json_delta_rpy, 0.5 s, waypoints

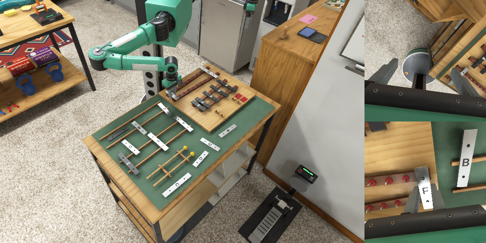R 235 -487 63, 0 0 -100, -45 -89 0, 23. L 549 33 309, 0 0 -100, 0 -100 0, 110. Base. Camera 643 -1478 1054, -22 62 -76, 94 33 0

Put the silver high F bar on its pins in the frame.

{"right": {"position": {"x": -0.1, "y": 0.1, "z": -6.0}, "grip": 0.31}, "left": {"position": {"x": 0.0, "y": -0.1, "z": 0.0}}}
